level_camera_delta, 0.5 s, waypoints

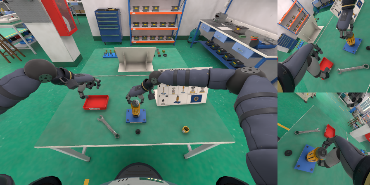R -20 503 369, 1 100 0, -99 0 10, 53, tips 15 13 125, 23 80 125, 6 81 125, -10 40 66, -21 39 59. L -238 375 337, 0 100 0, -49 0 -87, 38, tips 15 -10 114, 15 -83 115, 7 -44 74, -10 -40 66, -21 -39 60. Base. Head 0 48. Camera 683, 0 74 67, 100 0 0

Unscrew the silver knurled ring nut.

R500500499500562500499t501500500i500500500m500499500r500500500l500500500 L500500500500500500501t500500500i500500500m500500500r500500499l500500500 B500500500
